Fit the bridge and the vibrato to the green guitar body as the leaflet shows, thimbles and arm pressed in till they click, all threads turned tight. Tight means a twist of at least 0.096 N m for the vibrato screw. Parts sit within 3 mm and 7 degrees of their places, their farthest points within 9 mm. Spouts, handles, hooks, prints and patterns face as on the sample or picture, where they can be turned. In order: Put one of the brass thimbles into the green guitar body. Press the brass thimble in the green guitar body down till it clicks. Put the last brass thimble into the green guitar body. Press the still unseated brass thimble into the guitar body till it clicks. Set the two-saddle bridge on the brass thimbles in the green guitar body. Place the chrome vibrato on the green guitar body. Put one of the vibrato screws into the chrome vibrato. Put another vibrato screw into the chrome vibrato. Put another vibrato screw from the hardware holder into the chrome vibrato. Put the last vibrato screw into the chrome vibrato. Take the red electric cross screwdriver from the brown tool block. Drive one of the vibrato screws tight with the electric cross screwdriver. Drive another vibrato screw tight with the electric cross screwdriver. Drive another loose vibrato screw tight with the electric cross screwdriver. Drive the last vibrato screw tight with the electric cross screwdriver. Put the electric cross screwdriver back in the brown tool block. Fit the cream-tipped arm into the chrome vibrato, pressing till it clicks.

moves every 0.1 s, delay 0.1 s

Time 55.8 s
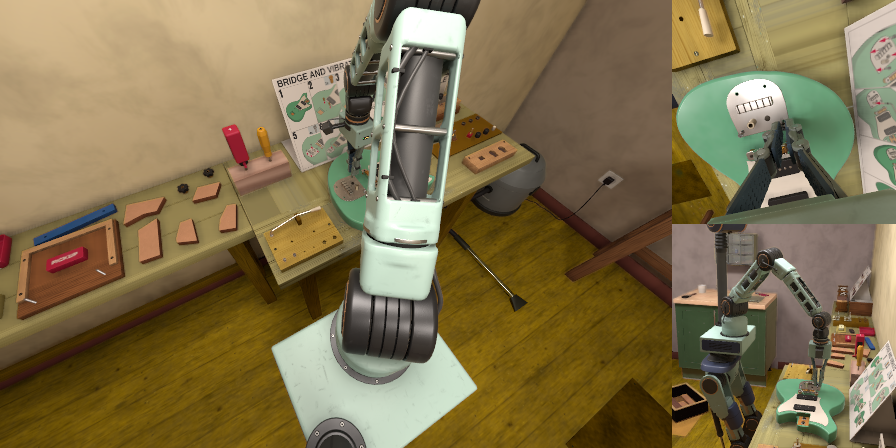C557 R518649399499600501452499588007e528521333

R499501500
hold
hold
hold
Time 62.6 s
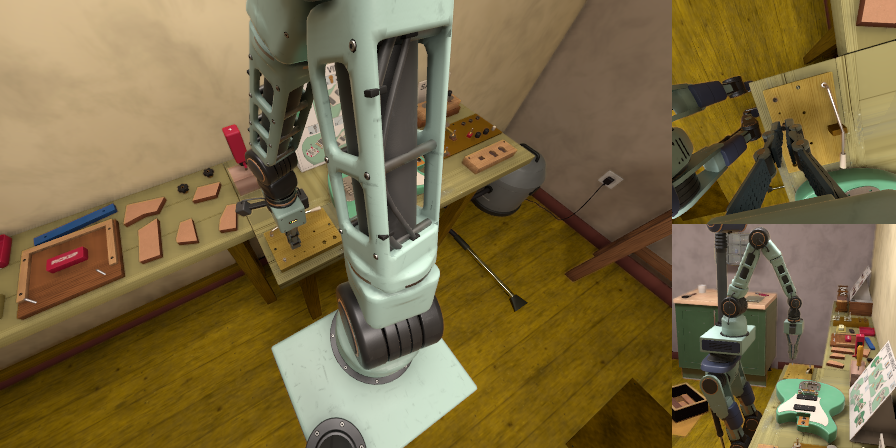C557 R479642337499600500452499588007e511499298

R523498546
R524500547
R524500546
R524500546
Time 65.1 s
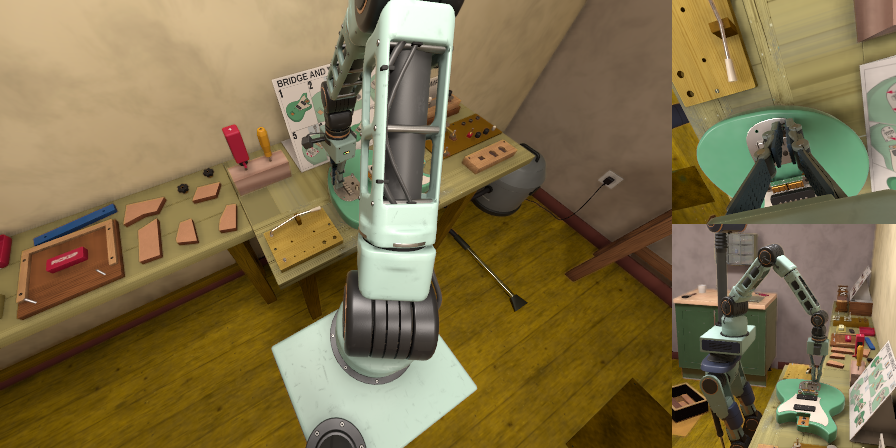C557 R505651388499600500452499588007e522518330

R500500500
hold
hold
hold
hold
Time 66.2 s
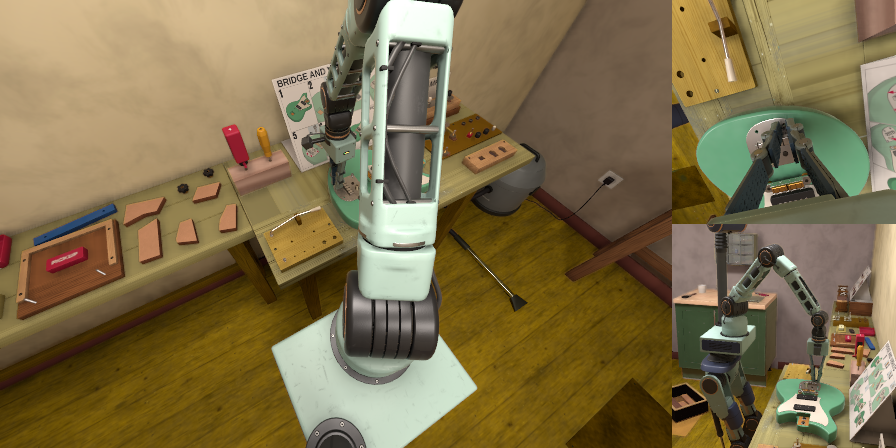C557 R505651388499600500452499588013e522518329

hold
R500486499
R497473495500500500503
R488475479501500500503
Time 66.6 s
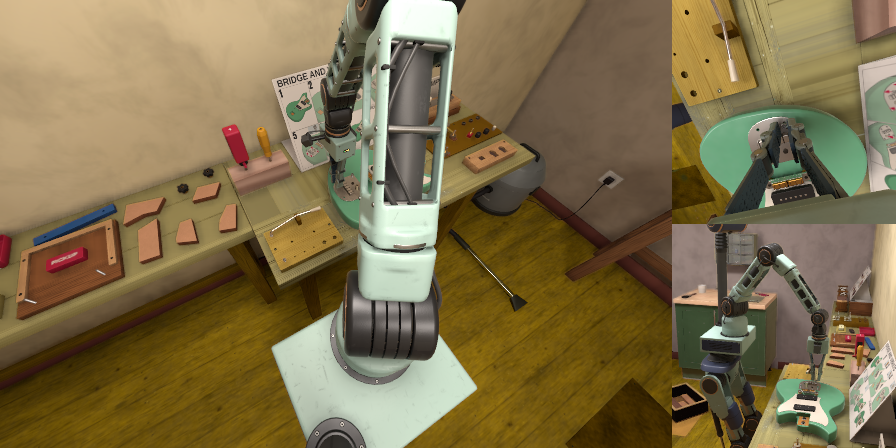C557 R504644386499600501452499588016e522514326

R479487464
R474497456
R473502454
R474503455
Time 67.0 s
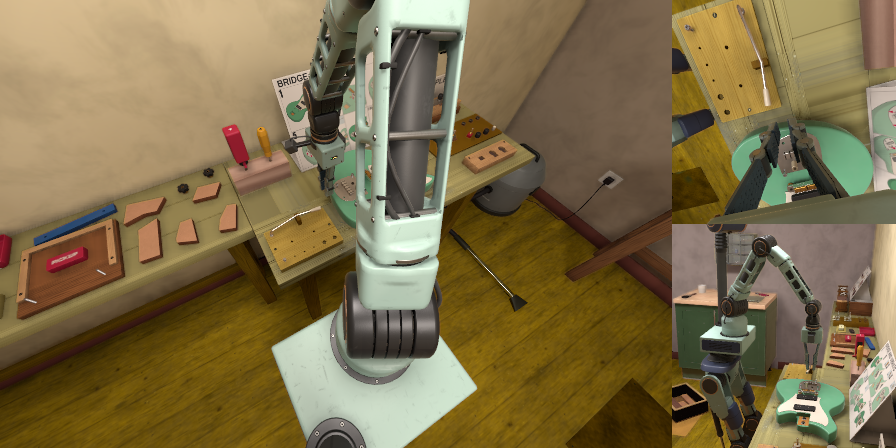C557 R493643367499600501452498588016e518507315

R473503454499500500504
R473504453
R474504455
R474504456
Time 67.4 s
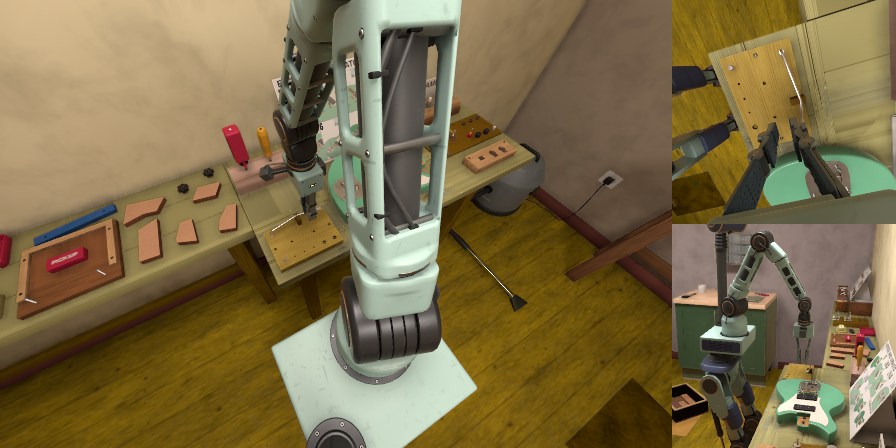C557 R483644349499600501452499588020e512503306

R473504455499500500503
R473505454
R475508457
R483516470
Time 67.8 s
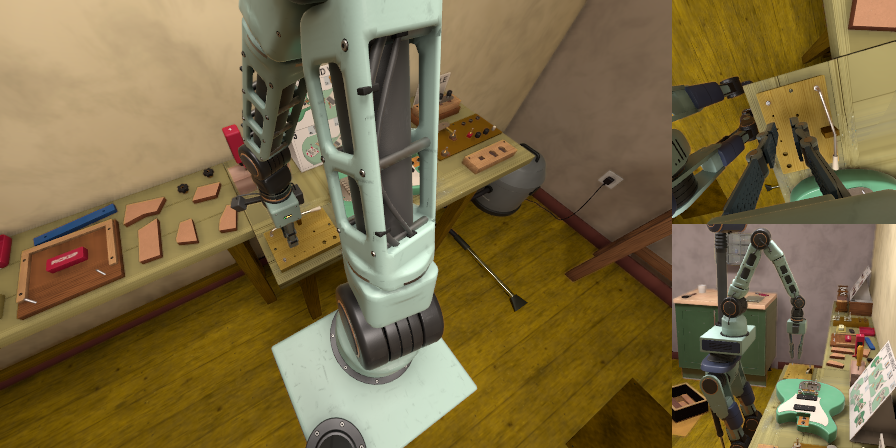C557 R471647330500600501452499588023e505501299

R490523484
R496518495
R499507499
R501501500
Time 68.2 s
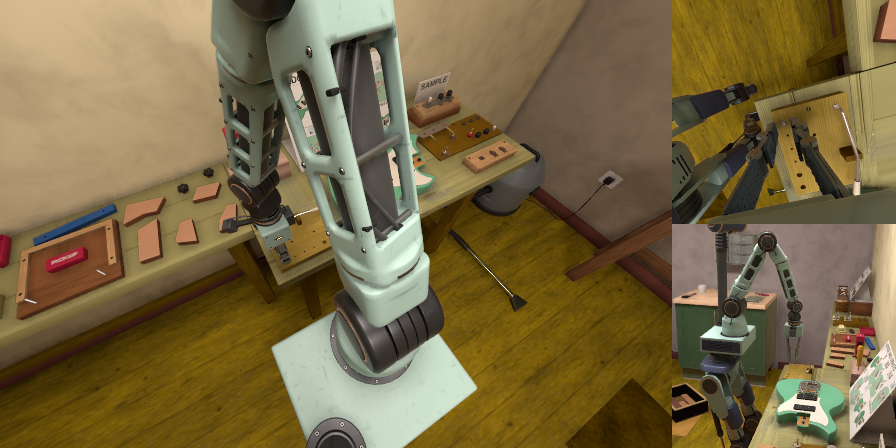C557 R469654325500600500452500588023e500504303

hold
hold
hold
R499509500500499500492
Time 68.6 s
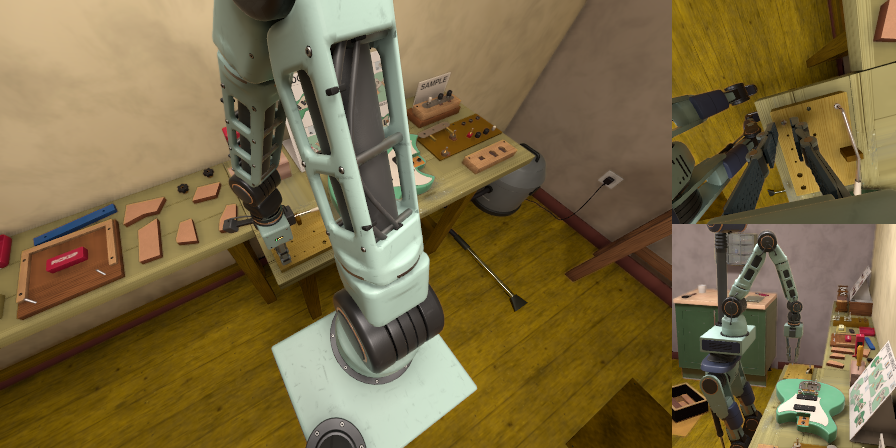C557 R469654325500600500452500588023e500504303

R499516500
R499513500
R500505500
R500501500
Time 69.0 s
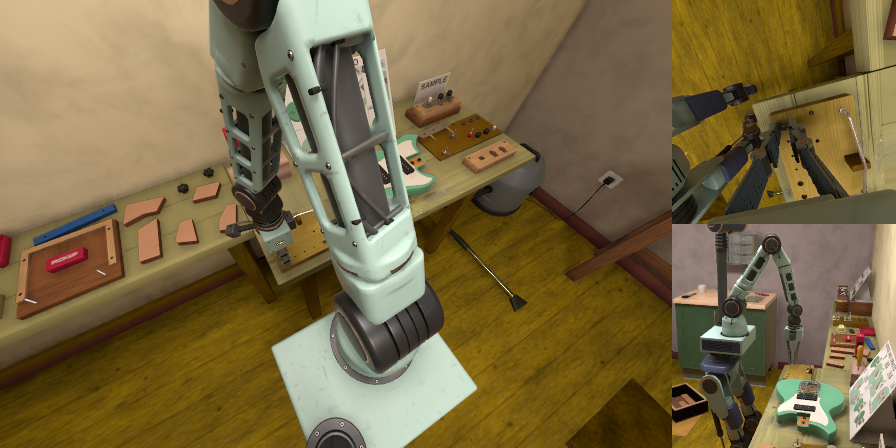C557 R469659325500600500451500587015e496507307

R500500500
hold
R500500500501500500484
hold
hold
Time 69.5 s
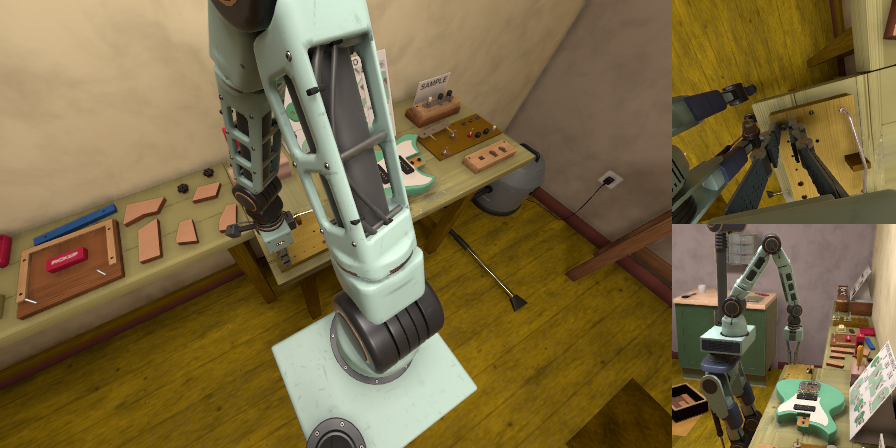C557 R469659325500600501451499587010e495507306

hold
hold
hold
hold
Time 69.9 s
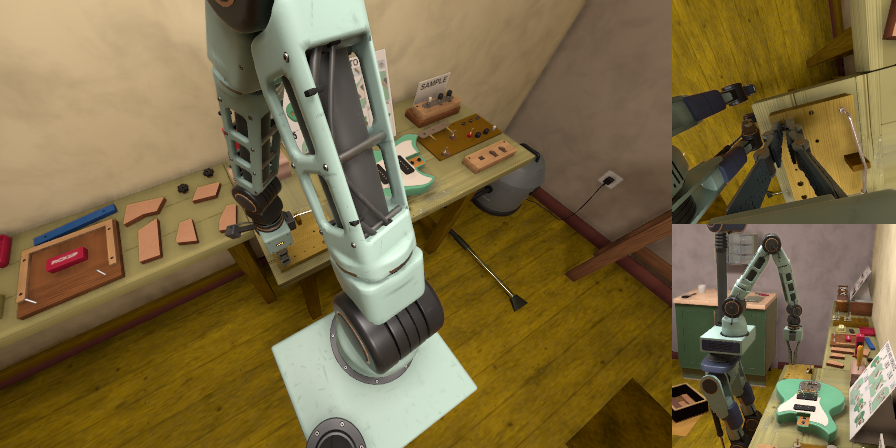C557 R469659325500600501451499587007e495507306

hold
R500486500
R501471501
R507462507
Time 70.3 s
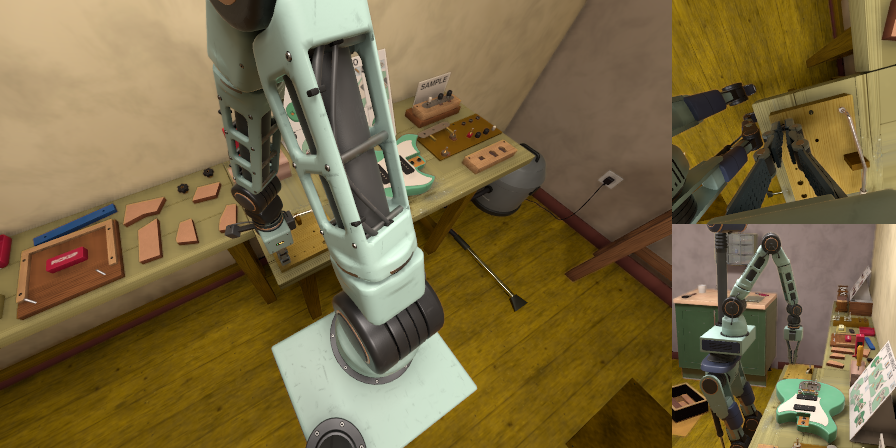C557 R469653326500600501451499587007e500503302

R513462515499501500500
R522475526
R529489536499500500500
R532498540
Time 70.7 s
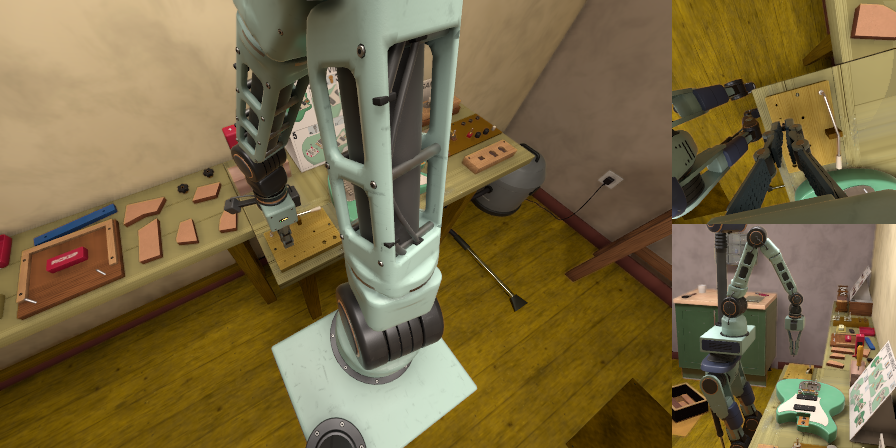C557 R476641334499600501452499588007e511499297

R533500542
R533500541
R533500540
R533500540
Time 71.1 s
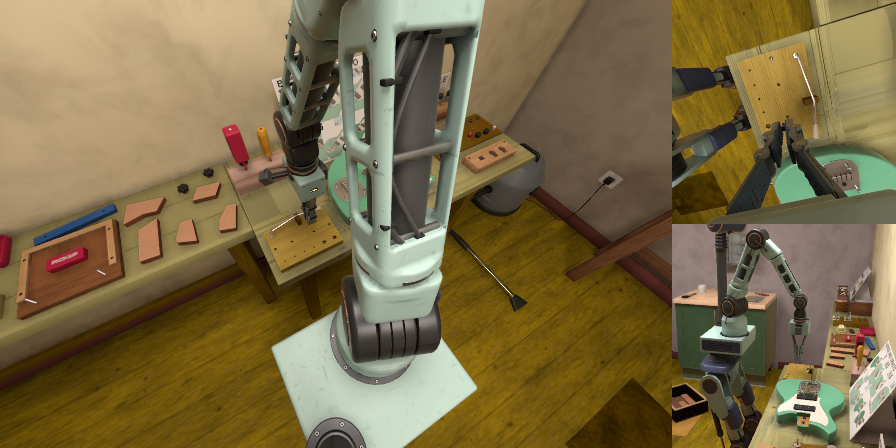C557 R492641354499600500452500588007e517502305

R533500540
R533501540500500500500
R531503538
R525511530
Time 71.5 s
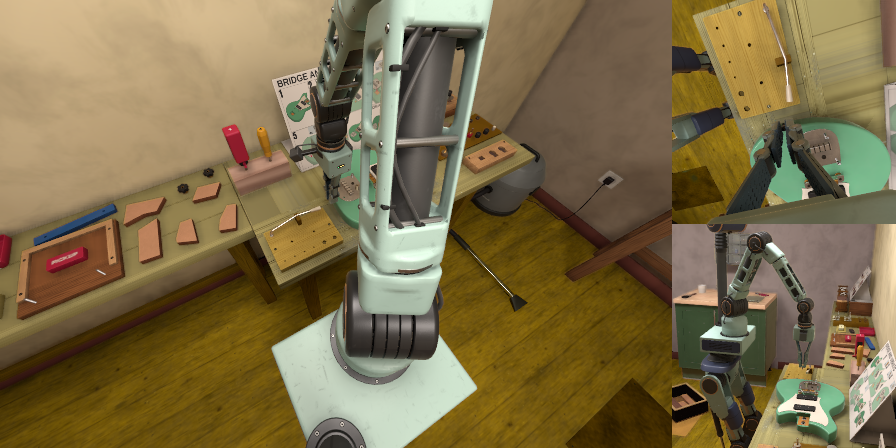C557 R505642370498600499452500588007e523507315

R517518521
R508516511
R503510504
R500505499
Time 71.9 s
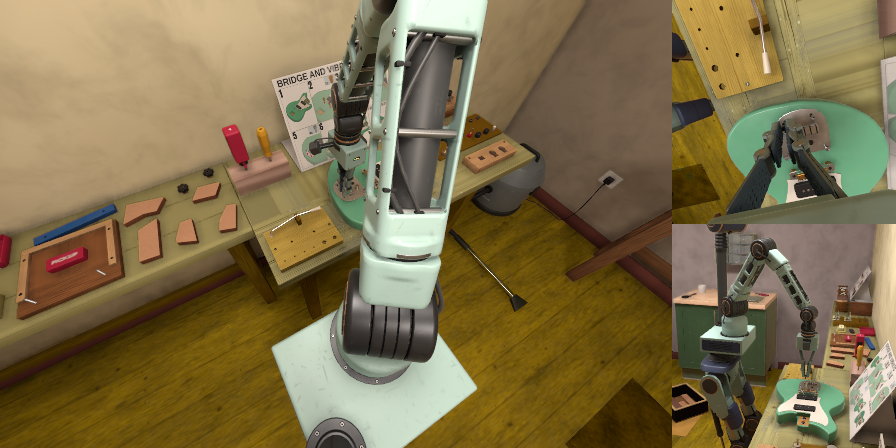C557 R511648378499600500452500588007e525511322

R499504499
hold
R500501500
hold
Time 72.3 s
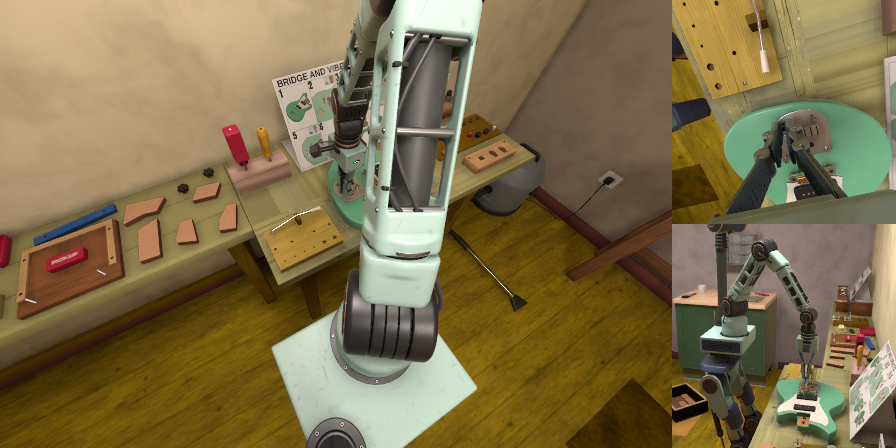C557 R511649378499600500452499588007e525512322

hold
R499501500
R499502501
R499503501
R500504501
